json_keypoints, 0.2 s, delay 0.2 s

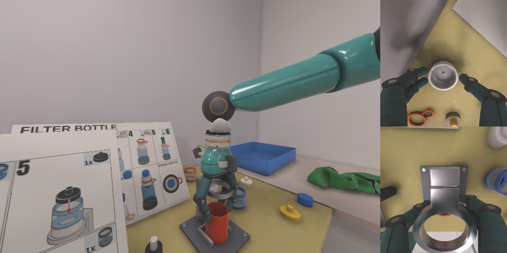R 469 -111 71, 0 0 -100, 52 -85 0, 46, tips 0 -32 146, 12 31 146, -12 31 147. L 495 460 31, 1 0 -100, -50 -87 0, 60, tips 0 39 146, 12 -38 147, -12 -38 147. Base. Camera 196 -12 282, 99 -13 -7, -13 -99 0
{"right": {"points": [469.8, -111.4, 191.1, 452.2, -82.6, 71.3, 486.7, -139.3, 71.0], "thumb": [0.0, -32.3, 145.5], "index": [11.5, 31.0, 146.4], "middle": [-11.5, 31.3, 146.6]}, "left": {"points": [494.4, 460.4, 151.1, 475.3, 425.5, 31.0, 515.1, 495.1, 31.2], "thumb": [0.0, 39.0, 145.6], "index": [11.5, -38.3, 146.8], "middle": [-11.5, -38.3, 146.8]}, "base": [0.0, 0.0, 0.000]}

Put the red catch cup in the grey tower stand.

{"right": {"points": [470.0, -111.8, 190.5, 445.7, -72.3, 70.8, 493.2, -150.3, 70.2], "thumb": [0.0, -46.9, 145.4], "index": [11.5, 45.4, 146.4], "middle": [-11.5, 45.8, 146.5]}, "left": {"points": [494.7, 460.4, 152.1, 481.5, 435.9, 32.0, 509.4, 484.8, 32.2], "thumb": [0.0, 31.2, 145.6], "index": [11.5, -30.5, 146.9], "middle": [-11.5, -30.6, 146.9]}, "base": [-0.1, 0.1, 0.000]}
